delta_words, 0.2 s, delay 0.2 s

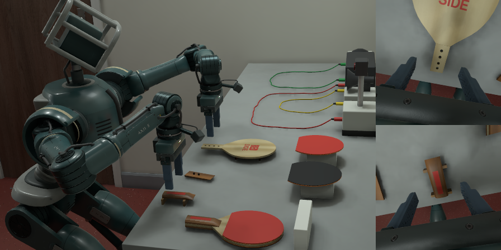R -84 651 1346, 0 100 0, -28 0 -96, 75. L 37 639 1669, 0 100 1, -28 1 -96, 75. Base. Camera 723, -3 35 94, 100 7 0

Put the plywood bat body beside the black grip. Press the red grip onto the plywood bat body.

R down 3 L down 4 tipaway 0
